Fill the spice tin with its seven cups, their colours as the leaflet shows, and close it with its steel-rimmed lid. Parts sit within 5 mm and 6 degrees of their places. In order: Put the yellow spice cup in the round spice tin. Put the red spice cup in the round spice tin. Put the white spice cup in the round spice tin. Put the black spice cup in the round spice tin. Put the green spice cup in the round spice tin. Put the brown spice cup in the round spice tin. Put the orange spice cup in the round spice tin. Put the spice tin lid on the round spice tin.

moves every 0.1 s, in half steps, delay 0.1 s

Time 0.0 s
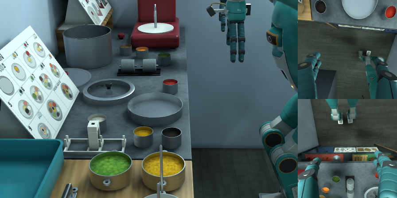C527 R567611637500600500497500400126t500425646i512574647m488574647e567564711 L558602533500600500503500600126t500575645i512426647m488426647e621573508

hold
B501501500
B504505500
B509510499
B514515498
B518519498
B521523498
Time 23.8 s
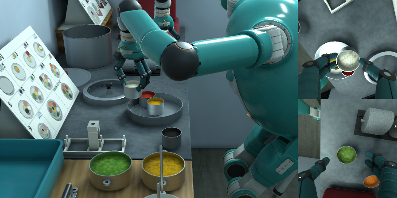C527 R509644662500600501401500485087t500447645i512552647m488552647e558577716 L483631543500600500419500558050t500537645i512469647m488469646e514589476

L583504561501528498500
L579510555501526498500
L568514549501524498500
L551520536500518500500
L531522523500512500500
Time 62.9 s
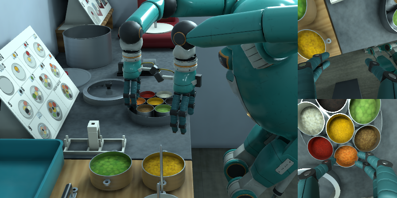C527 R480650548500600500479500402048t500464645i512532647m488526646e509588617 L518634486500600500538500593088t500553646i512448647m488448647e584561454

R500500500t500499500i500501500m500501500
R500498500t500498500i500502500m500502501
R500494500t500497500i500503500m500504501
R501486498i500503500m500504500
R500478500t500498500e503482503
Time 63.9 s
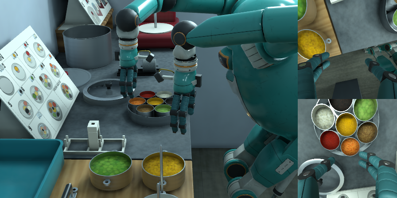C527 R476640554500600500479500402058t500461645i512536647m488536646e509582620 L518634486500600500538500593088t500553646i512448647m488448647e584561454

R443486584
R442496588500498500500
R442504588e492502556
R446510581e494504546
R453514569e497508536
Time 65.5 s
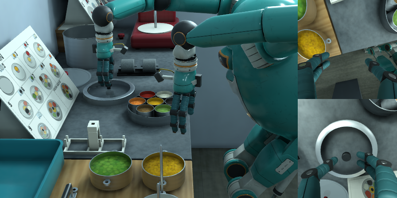C527 R455647586500600500480500402041t500470646i512528647m488529646e505586641 L518634486500600500538500593088t500553646i512448647m488448647e584561454

R501518498t500512500i500487500m500489500
R501510498t500512500i500487500m500489500
R501506498t500499499i500494499m500490500
Rt500496499i500499499m500495500
Rt500509497i500494498m500497499
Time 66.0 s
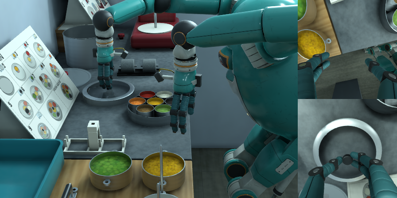C527 R455650586500600500480500402019t500479646i512515647m488515647e505589641 L518634486500600500538500593088t500553646i512448647m488448647e584561454

R499502502t500519494i500490497m500494497
Rt500519494i500490497m500493497
Rt500518493i500488495m500490495
Ri500486494m500489495
Rt500519492i500485494m500487495
R500492500i500485494m500487495
R501482498t500520492
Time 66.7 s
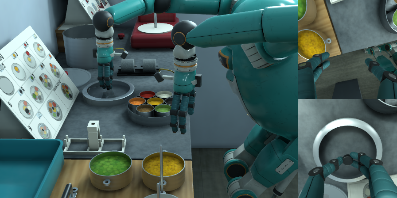C527 R455651586500600500480500402015t500482645i512514647m488515646e505589641 L518634486500600500538500593088t500553646i512448647m488448647e584561454

R501464498i500484494
R505450495
R513436489e504462493
R524430479e507454489
R541432463
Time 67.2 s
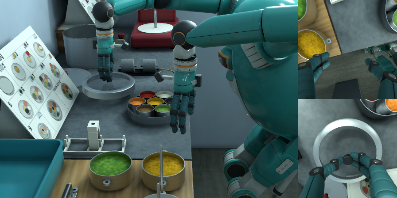C527 R456640584500600500480500402015t500483645i512515647m488516646e505583641 L518634486500600500538500593088t500553646i512448647m488448647e584561454

R556440450
R567456441501498498500
R571472434
R575488433
R576496431e509486465
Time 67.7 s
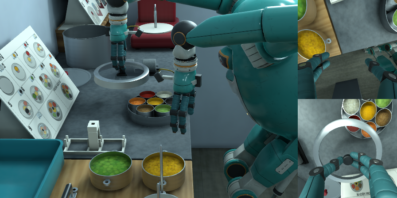C527 R471627571500600500480500402015t500483645i512515647m488516646e507575635 L518634486500600500538500593088t500553646i512448647m488448647e584561454

R575506433e508492461
R573516434e509498459
R567522439
R559526447
R542530463
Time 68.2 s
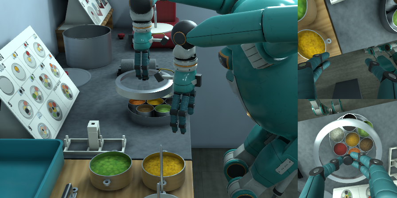C527 R491629552500600500480500402015t500483645i512515647m488516646e509573624 L518634486500600500538500593088t500553646i512448647m488448647e584561454

R524526477
R511518490t500519492i500483493m500486494
R503510497
hold
hold
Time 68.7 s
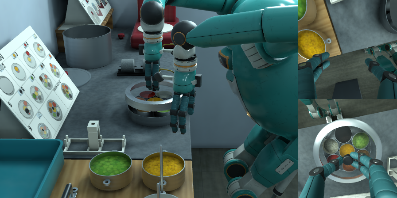C527 R497635547500600500480500402015t500483645i512515647m488516646e510576620 L518634486500600500538500593088t500553646i512448647m488448647e584561454

hold
R501508504499500498500
R500516506497500497500
R499520504
R499518502
R502520501
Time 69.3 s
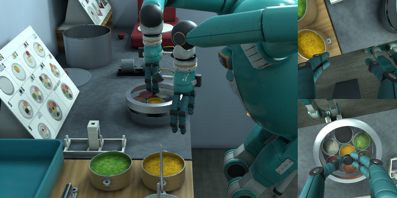C527 R497638547502600498480499402015t500483645i512515647m488516646e509578622 L518634486500600500538500593088t500553646i512448647m488448647e584561454

R500520500
R500516500
R500512500e500502500
R500508500e501498498
R500506500
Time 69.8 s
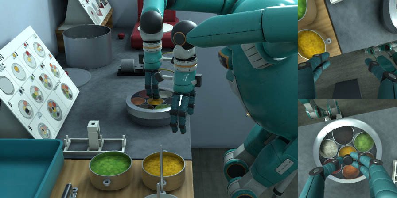C527 R497643547502600499480499402015t500483645i512515647m488516646e508581622 L518634486500600500538500593088t500553646i512448647m488448647e584561454

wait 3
Rt500510496i500491497m500493497
R500500500t500499500i500499500m500499500
R500498500t500498500i500501500m500501500
R500496500t500498500i500503500m500503500
R500488500t500497500i500504500m500504500
